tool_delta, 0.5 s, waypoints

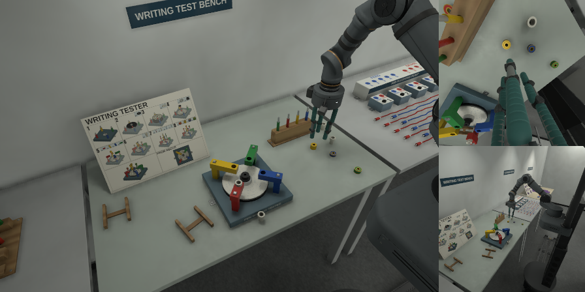R 343 668 801, 0 100 -1, 96 1 29, 39. Base. Camera 786, -4 66 75, 100 7 0

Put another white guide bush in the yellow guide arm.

R534602529499501500500 B500500500
